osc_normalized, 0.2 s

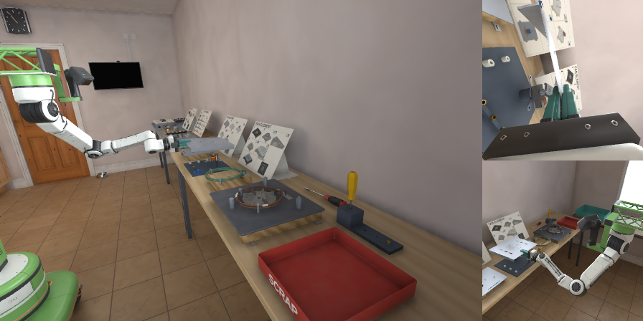R 997 126 174, 100 0 0, 0 -1 100, 7. Base. Camera 749 -1358 479, 36 89 -29, 92 -39 -5

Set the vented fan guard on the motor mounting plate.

[0.000, 0.000, 0.000, 0.000, 0.000, 0.000, 1.00, -0.006, 0.304, -0.002]
